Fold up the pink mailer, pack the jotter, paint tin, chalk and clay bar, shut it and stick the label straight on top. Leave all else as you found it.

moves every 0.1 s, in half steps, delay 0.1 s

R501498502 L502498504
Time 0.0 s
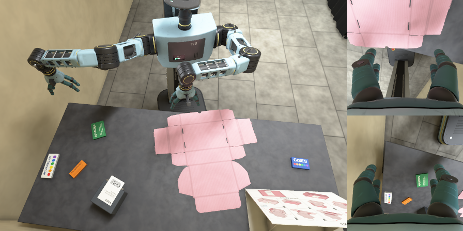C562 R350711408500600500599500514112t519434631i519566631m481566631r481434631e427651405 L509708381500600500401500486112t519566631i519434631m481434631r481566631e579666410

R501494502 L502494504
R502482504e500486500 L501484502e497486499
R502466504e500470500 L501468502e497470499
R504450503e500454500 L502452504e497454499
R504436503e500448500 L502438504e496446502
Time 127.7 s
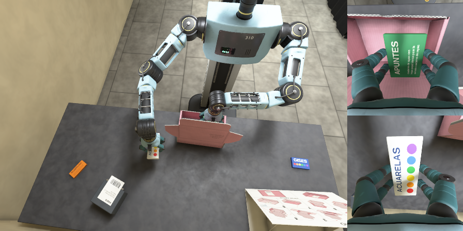C562 R469728331500600500600500498050t518467630i519533631m481534631r481467631e469681408 L542733364500600500599500485071t519543631i519457631m481457631r481544631e618680372

L515608491
L515602491
L511582495
L506562499
L504544503
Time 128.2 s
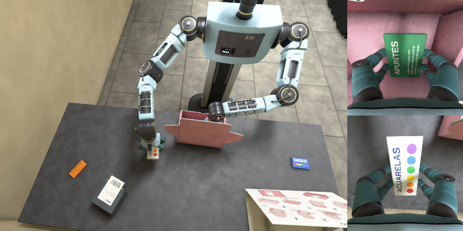C562 R469728331500600500600500498050t518467630i519533631m481534631r481467631e469681408 L544753362500600500599500485071t519543631i519457631m481457631r481544631e619687375

L503530501
L503518501
hold
hold
hold
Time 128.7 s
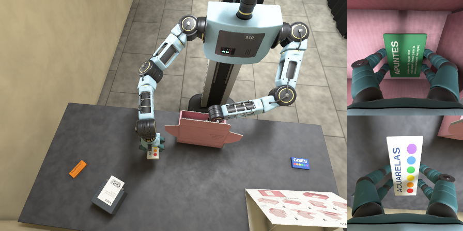C562 R469728331500600500600500498050t518467630i519533631m481534631r481467631e469681408 L544759362500600500599500485071t519543631i519457631m481457631r481544631e618690377

R459498535 L502498504500502500500t500494500i500509500m500509500r500491500
R420500566500502500500 Lt500498500i500503500m500503500r500497500
R401500591500504500500 Lt500501500i500499500m500499500r500501500
R410500595 L501494502t500503500i500497500m500497500r500503500
R433500593500504500500 L501480502t500505500i500495500m500495500r500505500
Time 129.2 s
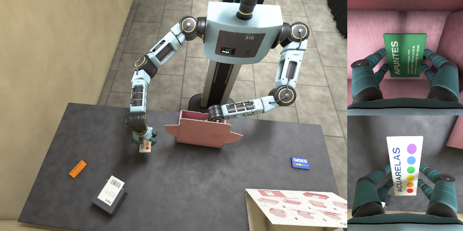C562 R456728344500600500600500497050t518467630i519533631m481534631r481467631e459681420 L544759362500600500599500484074t519545631i519455631m481455631r481545631e618690377

R456502589 L498462501t500510500i500491500m500490500r500510500
R483502587503504501500 L495438503t500507500i500493500m500492500r500507500
R508504587502504499500 L490418507m500495500e495466485
R539504588502506499500 L486396513e492458482
R567506590502506499500 L485388516500498500500e490456483
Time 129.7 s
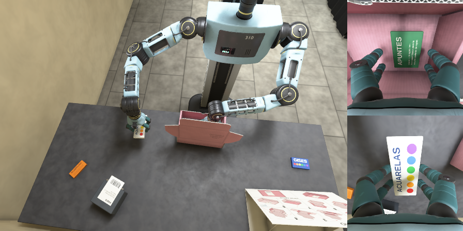C562 R452730362500600500600500494050t518467630i519533631m481534631r481467631e451677439 L542745363500600500599500485090t519553631i519447631m481447631r481553631e618685374

R593508585502506499500 L499406512500496500500e499464485
R608508575502506499500 L520434504500492500500
R615506552502506499500 L550458494500488500500
R616506530501506497500 L580470487502484499500
R621504508501506497500 L610478480502484499500
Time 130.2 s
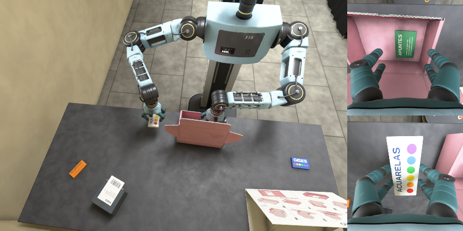C562 R471731375499600500599501490050t518467630i519533631m481534631r481467631e448672448 L546731363500600499599500490090t519553631i519447631m481446631r481553631e621680372

R627502493 L629482475502484499500
R638500484 L646486472500484500500
R645500480500502500500 L655488472500484500500
R645500480 L656490471502484499500
R641498480499502498500e566548410 L650492472501484497500e623478542
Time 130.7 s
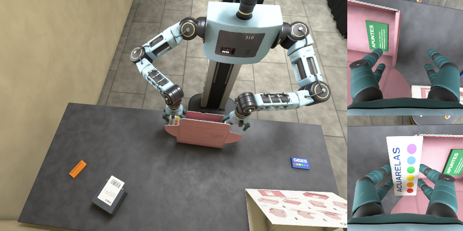C562 R499732372500600500599501487050t518467630i519533631m481534631r481467631e455686436 L574728357499600500600501501090t519553631i519447631m481446631r481553631e646679372

R622498483499502498500e558524417 L639496470501474497500
R601500484e547506430 L628498471501464497500
R567506486e532498450 L618502469501454497500
R538516491499502498500e517494470 L613504467500446500500
R512538492 L609504464500442500500
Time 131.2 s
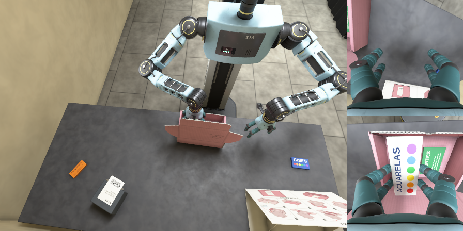C562 R521733367500600500599500486050t518467630i519533631m481534631r481467631e466692420 L601728349500600500597500525090t519553631i519447631m481446631r481553631e669675381

R499562494 L608506463499440498500
R491584495 L605508460499440498500
R489592496 L603510456499440498500
R492582497 L604512453499440498500
R495566498 L603514452499440498500
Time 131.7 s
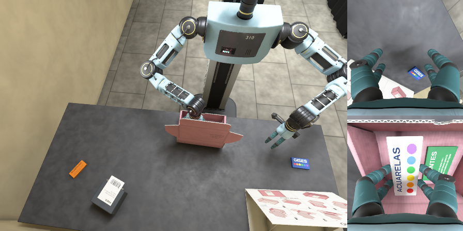C562 R520750366500600501599500485050t518467630i519533631m481534631r481467631e468695421 L626730339499600500574500567090t519553631i519447631m481446631r481553631e682672391

R497548499 L601516451499440498500
R498538501 L599518447500440500500
R499526503 L598522445500440500500
R499518503 L595526444499440498500
L593528443499440498500
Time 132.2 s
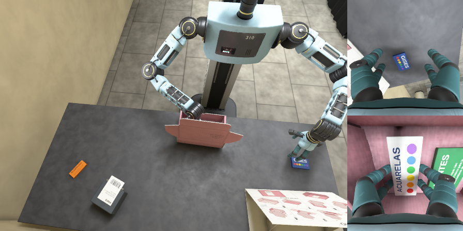C562 R520757365500600500599500485050t518467630i519533631m481534631r481467631e469697422 L645733328499600501542500591090t519553631i519447631m481446631r481553631e684672394

L587528446497442499500
L562520462497460499500e488500484
L531510481e492498488
hold
L500498500499498498500
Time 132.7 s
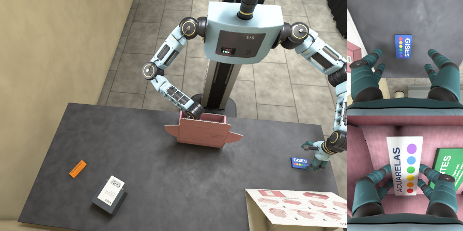C562 R520758365500600500599500485050t518467630i519533631m481534631r481467631e469698422 L659738319499600500512500599090t519553631i519447631m481446631r481553631e682673391

hold
hold
L499498503
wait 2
R496500502
hold
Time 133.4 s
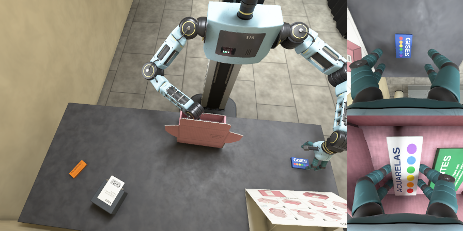C562 R520758365500600500599500485050t518467630i519533631m481534631r481467631e469698422 L659738319500600500512500599090t519553631i519447631m481446631r481553631e682673391

hold
hold
hold
Rt500504500i500493499m500494499r500506499 L504536498500502500500t500489500i500510500m500511500r500490500
Rt500499500i500499500m500499500r500499500 L508570494500504500500t500497500i500504500m500503500r500496500
Rt500498500i500502500m500502500r500498500 L510588493t500494501i500510501m500509501r500491501
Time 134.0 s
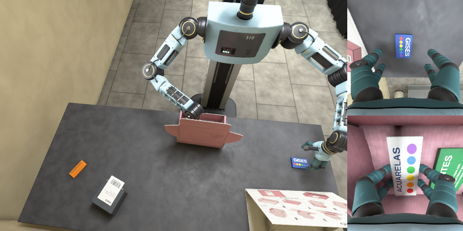C562 R520758365500600500599500485051t518467631i519534631m481534631r481467631e469698422 L659739319500600500512500599086t519551631i519449631m481448632r481551631e682673391

R501496502t500496500i500504500m500504500r500496500 L506580495t500496500i500504500m500503500r500496500
R501486502t500490500i500511500m500511500r500490500 L504566498497502499500m500503499
R503472501t500489500i500511500m500511500r500489500 L501554502497502499500i500502499m500502499r500498499
R504460503m500508500 L499540503i500500499m500500499r500500499
R505448502t500497500r500496500 L499528503t500496500i500507500m500506500r500494500
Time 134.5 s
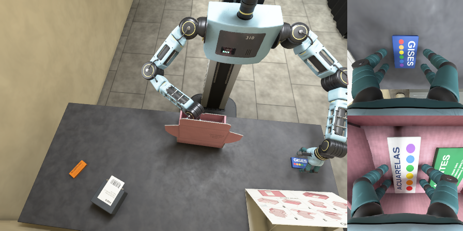C562 R520756365500600500599500485072t518455631i519544631m481544631r481457631e468697422 L660756317500600500514500599071t519543631i519457631m481456631r481543631e677680389

R511428504501500502500 L499516503t500500499i500501500m500501500r500499500
R514410507 L499506503500500500500t500501500m500501500
R516404510 Lt500501500i500498500
R512414512
R502440510
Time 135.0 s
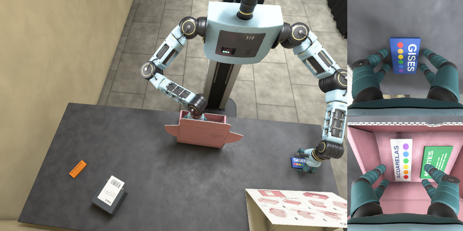C562 R522741366500600500599500485076t518454631i519546631m481546631r481454631e468694419 L660760317500600500515500599069t519543631i519458631m481458631r481542631e676681389

R488466508
R468484506
R451492508
R430496511
R413496512
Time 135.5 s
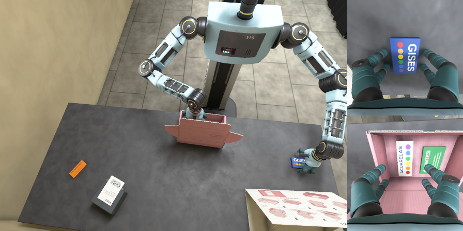C562 R519733367500600500599500485076t518454631i519546631m481546631r481454631e465691420 L660760317500600500515500599069t519542631i519458631m481458631r481542631e676681389

R394498514
R380498517
R363498518
R361498519
R396498513
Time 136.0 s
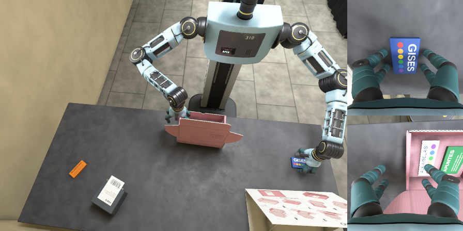C562 R494733371500600500599500485076t518454631i519546631m481546631r481454631e452679437 L660759317500600500515500599069t519542631i519458631m481458631r481542631e676681389

R444498508
R482498504
R496498502
hold
hold
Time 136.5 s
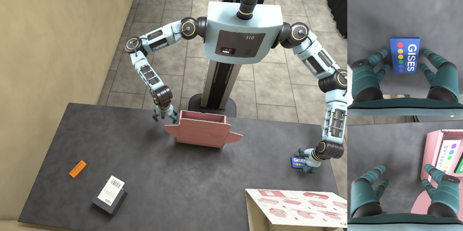C562 R484733372500600500599500485076t518454631i519546631m481546631r481454631e450676441 L660759317500600500515500599069t519542631i519458631m481458631r481542631e676681389

hold
hold
L499498503
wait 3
Lt500488500i500511500m500512500r500488500
L501500502
Lt500488500i500511500m500512500r500488500
Lt500499500i500502500m500502500r500499500
